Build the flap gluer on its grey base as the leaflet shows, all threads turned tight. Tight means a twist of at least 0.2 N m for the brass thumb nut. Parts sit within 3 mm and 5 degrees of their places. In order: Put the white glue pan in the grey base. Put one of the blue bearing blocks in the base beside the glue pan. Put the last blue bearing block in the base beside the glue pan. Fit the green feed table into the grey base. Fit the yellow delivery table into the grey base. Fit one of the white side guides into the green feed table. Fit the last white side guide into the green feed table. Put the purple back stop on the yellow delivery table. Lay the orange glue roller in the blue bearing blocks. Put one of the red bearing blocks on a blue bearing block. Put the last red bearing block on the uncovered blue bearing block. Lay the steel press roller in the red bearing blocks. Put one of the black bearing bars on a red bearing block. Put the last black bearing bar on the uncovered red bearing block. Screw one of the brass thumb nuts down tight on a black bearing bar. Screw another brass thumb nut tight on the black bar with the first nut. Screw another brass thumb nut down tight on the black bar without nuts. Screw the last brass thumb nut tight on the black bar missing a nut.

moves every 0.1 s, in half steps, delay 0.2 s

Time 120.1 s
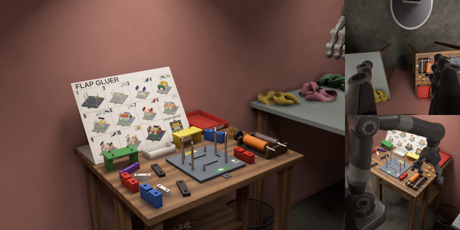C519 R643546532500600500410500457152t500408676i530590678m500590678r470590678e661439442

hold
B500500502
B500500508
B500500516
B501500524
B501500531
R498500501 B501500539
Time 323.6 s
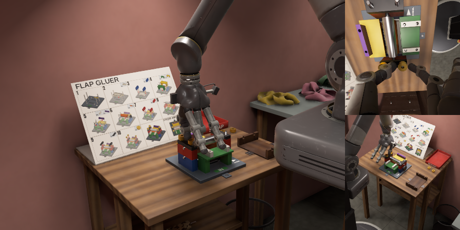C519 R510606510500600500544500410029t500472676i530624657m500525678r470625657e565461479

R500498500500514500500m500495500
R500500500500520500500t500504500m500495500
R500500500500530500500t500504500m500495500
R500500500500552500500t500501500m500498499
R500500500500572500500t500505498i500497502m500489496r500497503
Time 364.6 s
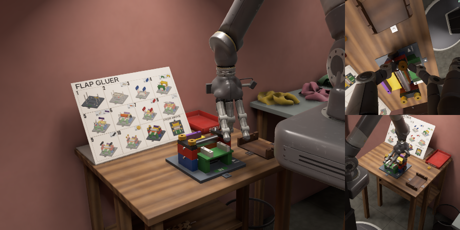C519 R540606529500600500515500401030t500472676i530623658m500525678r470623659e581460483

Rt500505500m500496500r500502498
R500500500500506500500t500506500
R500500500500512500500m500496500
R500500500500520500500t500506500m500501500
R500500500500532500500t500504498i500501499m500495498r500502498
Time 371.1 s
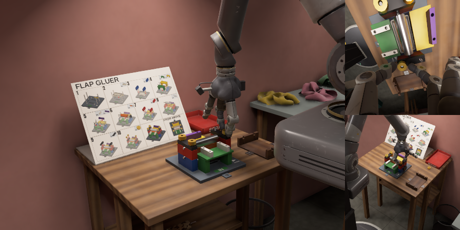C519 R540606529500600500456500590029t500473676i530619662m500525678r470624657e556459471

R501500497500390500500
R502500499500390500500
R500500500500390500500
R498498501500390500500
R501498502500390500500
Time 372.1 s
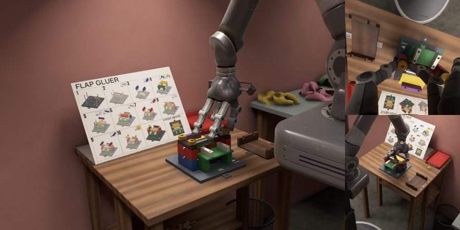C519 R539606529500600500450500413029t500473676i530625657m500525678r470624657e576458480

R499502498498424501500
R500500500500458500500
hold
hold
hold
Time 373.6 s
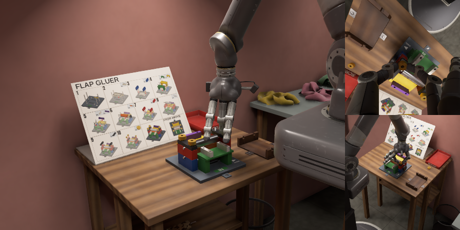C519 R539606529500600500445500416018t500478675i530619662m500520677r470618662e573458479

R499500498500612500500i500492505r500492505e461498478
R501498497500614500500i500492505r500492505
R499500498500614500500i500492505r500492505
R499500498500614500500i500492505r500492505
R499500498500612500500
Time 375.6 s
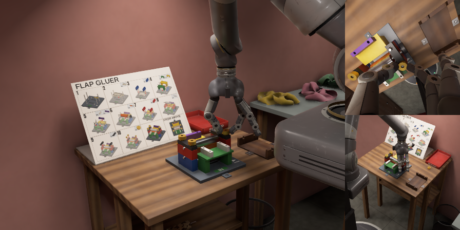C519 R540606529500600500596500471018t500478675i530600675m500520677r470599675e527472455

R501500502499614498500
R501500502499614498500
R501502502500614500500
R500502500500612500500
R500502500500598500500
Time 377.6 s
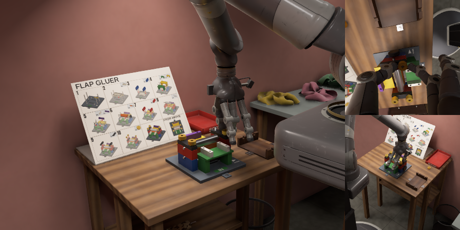C519 R540606529500600500554500416027t500474676i530605672m500524678r470605672e520479452

R500506500500390500500i500510492r500511492
R500504500500392500500i500508494r500507494
R500500500500392500500i500505496r500504497
R500498500500390500500r500503497
R500500500500390500500r500503497
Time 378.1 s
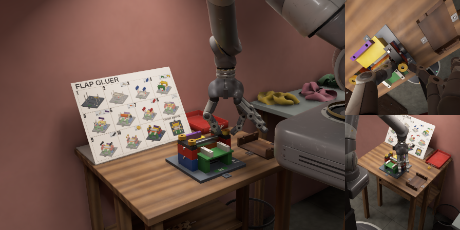C519 R539607529500600500600500507029t500473676i530623658m500525678r470622660e533468459

R500500500500392500500
R502500499498394501500
R502500499498406501500
R500500500500426500500
R499498498500458500500
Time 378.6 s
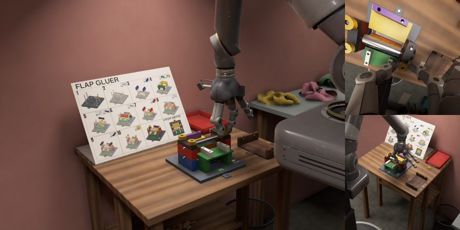C519 R540607529500600500544500590029t500473676i530624657m500525678r470624657e546462466

hold
R500500500
hold
Rt500504500m500496500
R500500500500506500500t500505500m500495500
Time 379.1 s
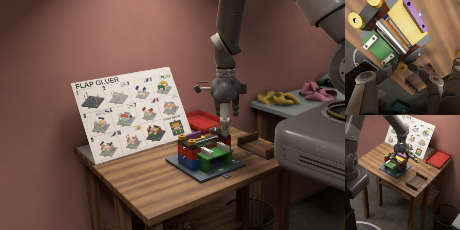C519 R540607529500600500518500598029t500473676i530624657m500525678r470624657e548461467

R500500500500514500500m500500499
R500500500500520500500t500499500m500499499
R500500500500526500500t500504498i500498501m500491497r500498502
R500500500500542500500t500512495i500494505m500480493r500493506
R500500500500556500500t500520492i500492506m500470487r500493506
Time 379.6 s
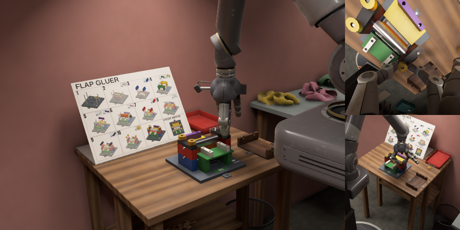C519 R540607529500600500530500595025t500475676i530624657m500523677r470624657e546462466

R500500500500568500500t500521492i500492506m500469486r500492506
R502500499500574500500i500492506r500492506
R503500496500576500500i500492505r500492506
R502500499500578500500i500492505r500492505
R500500500500576500500t500517493i500492505m500473488r500492505
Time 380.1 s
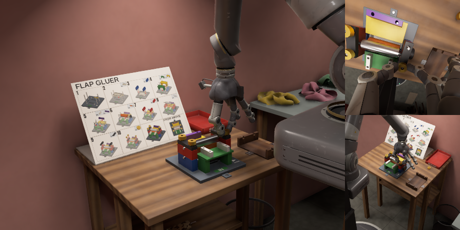C519 R540607529500600500579500561018t500479675i530613666m500519677r470613666e539465462

R498500501500572500500t500518492i500492505m500471487r500492505e462522480
R501500497500566500500t500519492i500492504m500469486r500492505
R501500493500558500500i500492504r500493503
R500500491498544501500i500493504r500496502
R499500494498530501500r500497501
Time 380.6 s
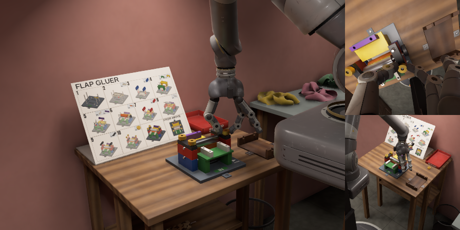C519 R540607530500600501600500498018t500479675i530600673m500520677r470601674e530470458

R498500496500516500500r500496501
hold
hold
Rt500514495m500477490
R498498496t500505498m500492497r500501500
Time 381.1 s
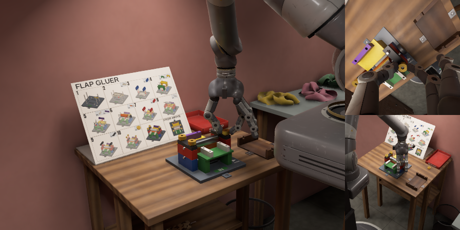C519 R540607529500600501598500478018t500478675i530595676m500520677r470594676e528471456

Rt500499500m500501500
R499498498t500498500m500502500
R499498498t500497500m500502500
Rt500496500m500503500
R502498499t500494500i500515492m500506500r500514493
R501494502i500519489r500517491
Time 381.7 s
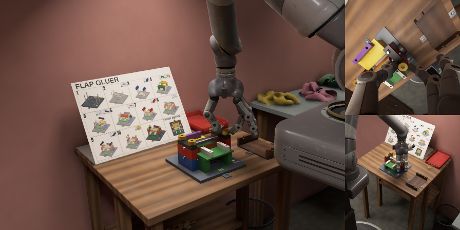C519 R539606529500600500598500478027t500474675i530595676m500524678r470596676e528471456

R501480511499492498500t500496501i500518489r500519488
R503466521499478498500t500497501i500515489r500515489
R505470543500446500500i500511491r500512491
R507480562498414501500i500508493r500508494
R506492565498400501500
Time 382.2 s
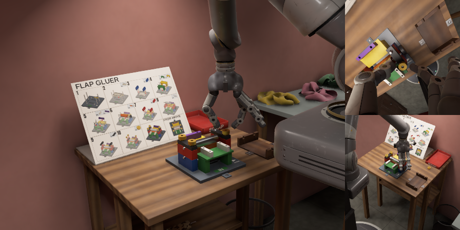C519 R540601534500600501600500500036t500470676i530620661m500529678r470621661e532469458

R505500559501396502500r500501499
R504504553501394502500i500501499
R504508553500394500500r500502498
R505512554500394500500
R504514553501394502500
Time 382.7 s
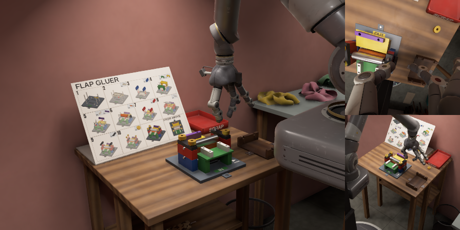C519 R541601551500600500553500585037t500469676i530624657m500529678r470623659e544469475

R505514552501394502500
R505516552500394500500
R505516552501396502500r500503497e533524548
R504518550501396502500
R504520550501394502500
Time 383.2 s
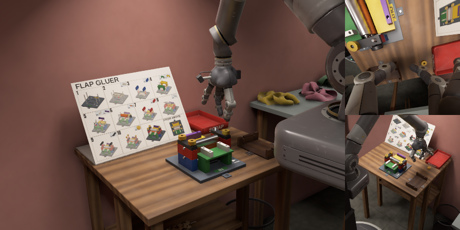C519 R543605566500600499455501589037t500469676i530624657m500529678r470623659e555475489

R504522550500394500500
R504522550500394500500
R504526550501394502500
R506532556501398502500
R507540558503406501500
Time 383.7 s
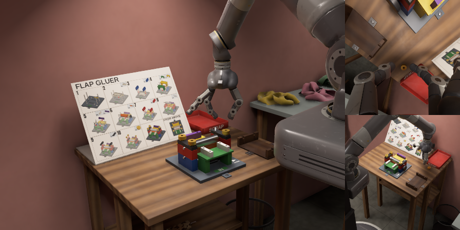C519 R544611579500600499400500507037t500469676i530624657m500529678r470622659e566485502

R504542545503436501500
R502536529501470502500
R500520513501490502500
hold
R500500500502500499500
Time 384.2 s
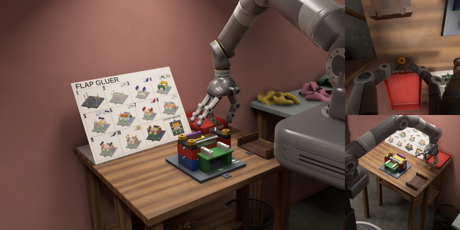C519 R545621590500600499410499457037t500469676i530624657m500529678r470622659e571499511

R499500498
R499502498
R500512500
R500526500
R500536500
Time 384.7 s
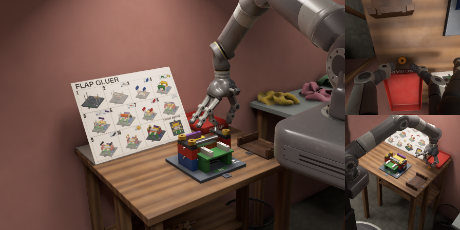C519 R545622590500600500410500457037t500469676i530624657m500529678r470622659e570499511

R500536500
R500528500
R500520500
R500510500
hold
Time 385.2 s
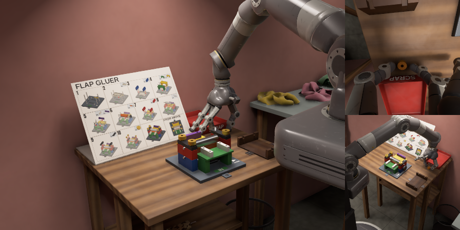C519 R545630590500600500410500457037t500469676i530624657m500529678r470622659e570504513

hold
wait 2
Rt500505500m500496500r500502498
hold
Rt500505500m500496501
Rt500505500m500496500
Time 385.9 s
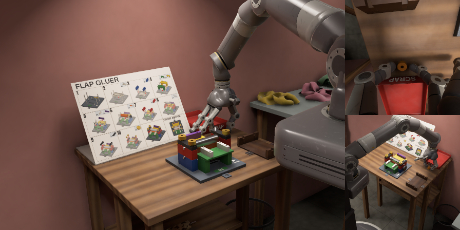C519 R545631590500600500410500457031t500472676i530624657m500526678r470622660e570505513

Rt500505500m500495500
Rt500505500m500495500
Rt500501500m500499500
Rt500504498i500498502m500493497r500502498
Rt500508497i500496504m500487495r500498501
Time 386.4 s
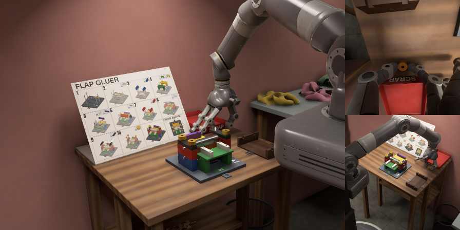C519 R545631590500600500410500457023t500477676i530624657m500523679r470621660e570505513

Rt500512495i500492506m500483493r500494504
R500490500t500511496i500492506m500484494r500493505
R500472500t500511496i500492506m500484494r500495503
R499448498500498500500i500492505r500499501
R497426495500496500500i500492505r500501499
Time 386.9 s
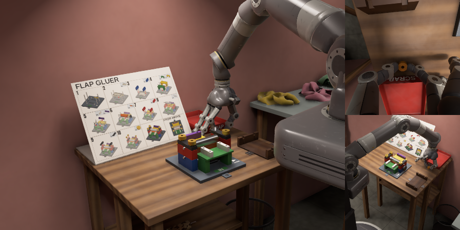C519 R545628590500600500410500457020t500478675i530615664m500521677r470608670e570503512

R494414472500478500500i500492505
R484410438500448500500i500493504
R476418410498422501500i500493504r500496502
R473434392497410499500i500493504r500494503
R471450384499404498500i500494503r500494503
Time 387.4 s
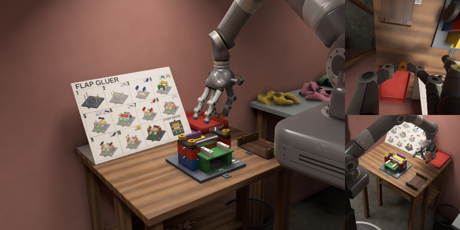C519 R542606578499600501432500427019t500478675i530603671m500521677r470607670e574481502

R468462379499402498500i500494503r500494503e516428437
R470476382497414499500i500495503r500494503e511444444
R473492392497432499500
R479510420497456499500r500496502
R488526457497480499500
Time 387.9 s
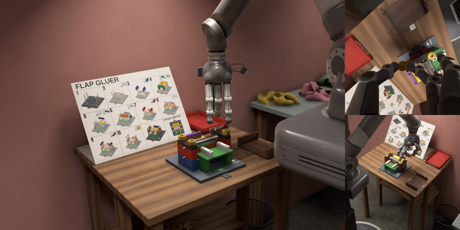C519 R534597546500600501507501400019t500478675i530595676m500521677r470598675e578462486

R496528484
hold
hold
R499498498
hold
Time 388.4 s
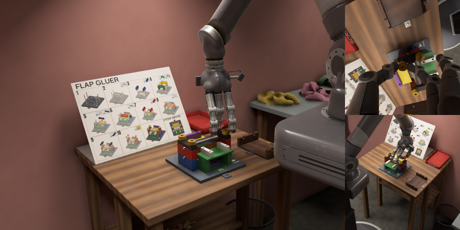C519 R532601540500600500516500401019t500478675i530594677m500521677r470596676e577463486

R500502500
R501504502
R501510502
R500516500
R500514500
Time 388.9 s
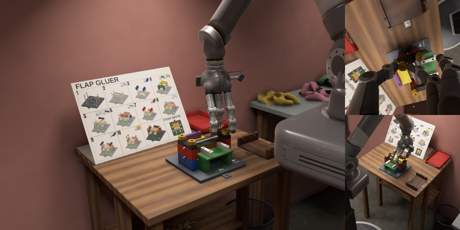C519 R532603540500600500516500401019t500478675i530594677m500521677r470596676e577463487

R500506500
hold
hold
R500502500500506500500
R500504500500516500500
R500506500500532500500
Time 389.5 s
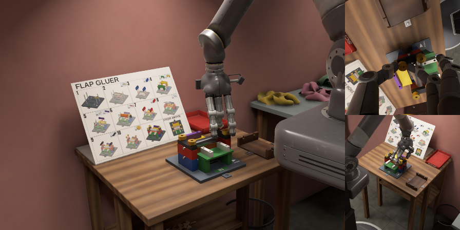C519 R532605540500600500515500401019t500478675i530594677m500521677r470596676e576464488

R500504500500548500500
R500502500500574500500
R500502500500598500500
R500502500500608500500
R499500498500610500500
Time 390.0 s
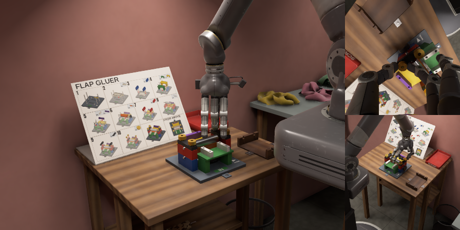C519 R532606540500600500466500406019t500478675i530594677m500521677r470596676e571464486

R499500498500610500500
R499502498500610500500
R499500498500610500500e456500478
R499500498500610500500
R497502499499610498500
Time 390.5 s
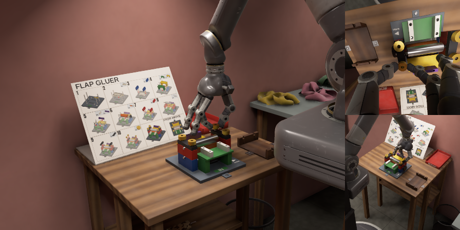C519 R532606540500600500401500485019t500478675i530594677m500521677r470596676e561463480

R497500499499608498500
R497500499500608500500
R497500499502610499500
R497500499500610500500
R498500501500610500500
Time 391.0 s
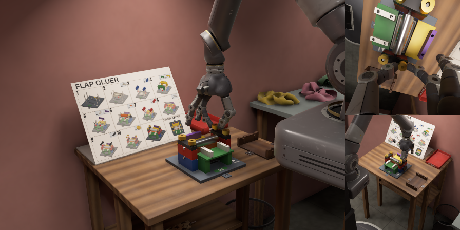C519 R532606540500600500439500579019t500478675i530594677m500521677r470596676e551465475

R498500501500610500500
R498500501500610500500
R498500501500610500500
R498500501500608500500e452522474
R498500501500608500500
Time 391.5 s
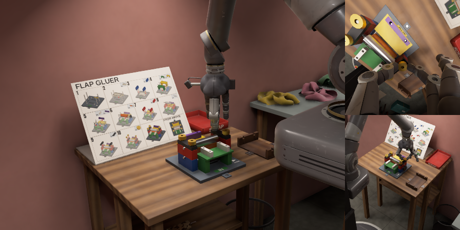C519 R532606540500600500540500592019t500478675i530594677m500521677r470596676e540468469

R498500501500610500500
R501500502499610498500
R501500502499610498500
R501500502502610499500
R501500502502608499500
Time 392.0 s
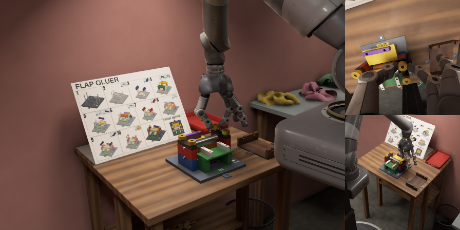C519 R532606540500600499600500509019t500478675i530594677m500521677r470596676e527476463

R501500502500610500500
R501500502500610500500
R501500502500610500500
R500500500500610500500
R500500500500608500500
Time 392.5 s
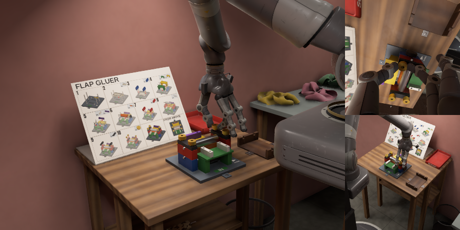C519 R532606540500600500556500417019t500478675i530594677m500521677r470596676e515488456

R500500500500606500500
R500500500500594500500
R500500500500576500500
R500500500500542500500
R500500500500512500500
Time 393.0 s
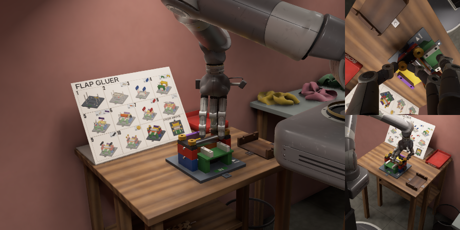C519 R532606540500600500463500407019t500478675i530594677m500521677r470596676e507501452

hold
hold
Rt500505498m500492497
R500500500500494500500t500501500m500499500
R499500498500478500500t500499500m500501500
R500500500500458500500t500497500m500503500
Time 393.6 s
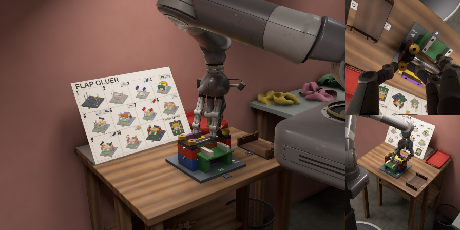C519 R532606540500600500453500412020t500478675i530594677m500521677r470596676e507502452

R500500500500428500500
R500500500500402500500
R502498499500392500500t500498500i500507497r500507497
R503498501500388500500i500515492r500514492
R500500500500388500500i500517490r500517490
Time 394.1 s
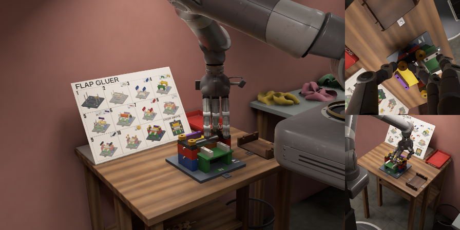C519 R532606540500600500515500401026t500475676i530595676m500524677r470596676e513491455

R500500500500390500500t500499500i500519487r500515490
R500498500500390500500i500515489m500501500r500514489
R500498500500390500500i500511492r500511491e538464520
R500500500500390500500i500506495
R500500500500390500500r500504497
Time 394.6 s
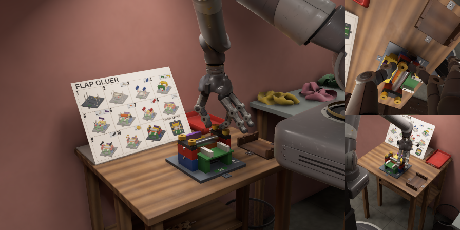C519 R532606540500600500594500467028t500473676i530620661m500525677r470619662e525478461

R499498498500390500500
R499498498500390500500i500501499
R500500500500390500500
R500500500500390500500
R502500499498390501500
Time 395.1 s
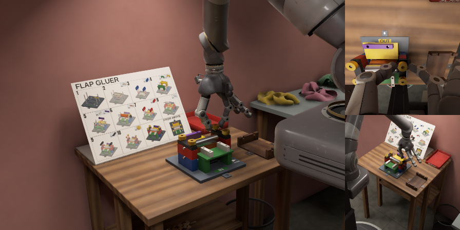C519 R532606540500600500573500568029t500473676i530624657m500525677r470625657e537470468

R502500499498390501500
R501500502500390500500
R500498500500390500500
R499500498500390500500
R500500500500390500500
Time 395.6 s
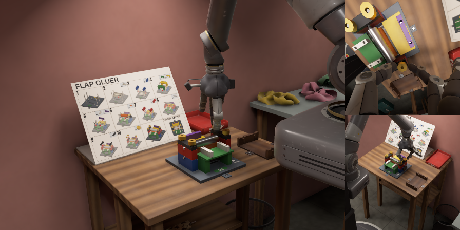C519 R532606540500600500475500597029t500473676i530624657m500525677r470625657e549465474

R501500502500390500500e533496519
R502500499498390501500
R499500498498390501500
R501498502500390500500
R501498502500390500500
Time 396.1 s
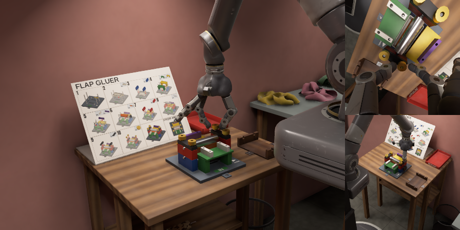C519 R532606540500600500403500523029t500473676i530624657m500525677r470625657e560464480

R500500500500390500500
R500500500500390500500
R500500500500390500500
R500500500500390500500e529504516
R500500500500394500500
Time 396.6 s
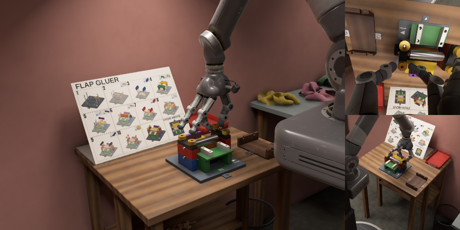C519 R532606540500600500434500425029t500473676i530624657m500525677r470625657e570464485

R499500498500406500500
R502502499500424500500
R500502500500458500500
hold
hold
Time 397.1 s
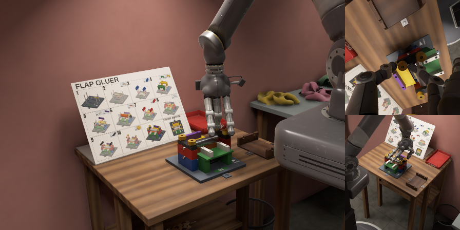C519 R532606540500600500515500401029t500473676i530624657m500525677r470625657e576465488

hold
R500498500500506500500t500504500m500497500
R500498500500512500500
R500500500500520500500t500504500m500496500
R500500500500532500500t500504500m500496500
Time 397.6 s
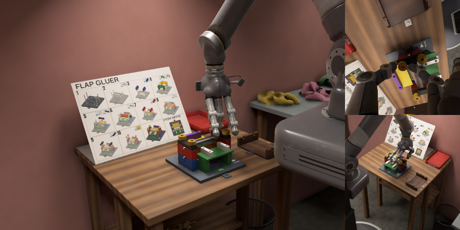C519 R532606540500600500513500401026t500475676i530624657m500524677r470625657e576465488

R500500500500552500500t500503499i500499501m500496499
R502500499500572500500t500508497i500494505m500488496r500497503
R500500500500590500500t500513495i500493506m500480492r500493506
R500500500500606500500t500514495i500492506m500480492r500491507
R500500500500614500500t500515495i500492506m500479492r500492506
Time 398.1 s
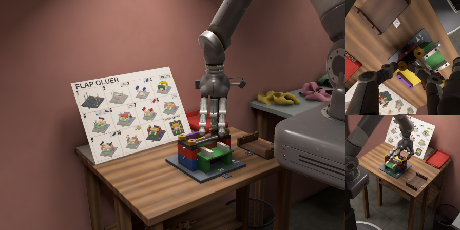C519 R532606540500600500465500407020t500478675i530621660m500520677r470623659e571464486

R500500500500614500500i500492506r500492506e459498479
R499500498500612500500i500492505r500492505
R499500498500612500500i500492505r500492505
R499500498500614500500i500492505r500492505
R499500498500614500500i500492505r500492505
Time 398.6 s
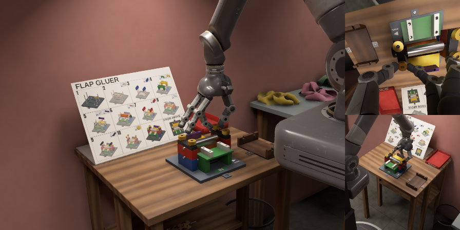C519 R532606540500600500401500488018t500478675i530609669m500520677r470609669e561464480

R497500499500612500500i500492504r500492504
R497500499500612500500
R497500499500614500500i500495502r500496502
R497500499500614500500i500496502r500496502e453512476
R497500499500612500500
